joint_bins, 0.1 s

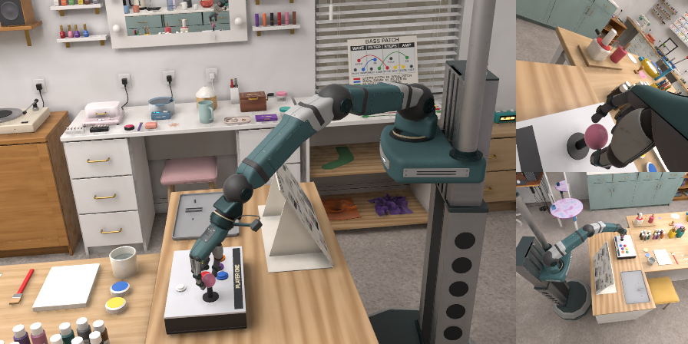R joints -41 72 50 21 0, 629 518 116, 0 0 -100, 75 66 0, 19, tips 2 24 125, 28 72 125, 6 44 70. Torso joints 726. Base. Camera 365 1611 899, 10 -91 -41, -99 -9 -5

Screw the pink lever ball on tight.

128 128 128 128 128 14 130 130 128 127 126 128 128 128 128 128 128 128 128
